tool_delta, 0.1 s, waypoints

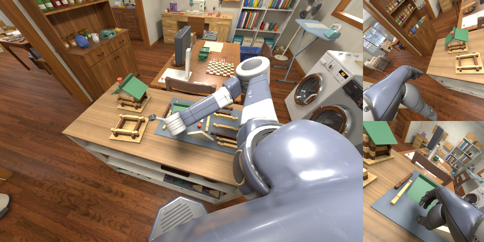R -28 537 400, -7 99 12, 21 -11 97, 23, tips 15 28 124, 24 66 125, 6 66 126, -10 40 66, -22 39 60. L -473 219 160, 0 100 0, 47 0 -88, 96, tips 15 12 123, 21 -106 124, 4 -106 125, -13 -107 122, -28 -104 102. Base. Head -28 51. Camera 646, 0 78 62, 100 0 0

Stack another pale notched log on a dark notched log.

R430533496502497499499t499500500i500499500m500499500r500500500l500500500 L499500500 B500500500 E501500
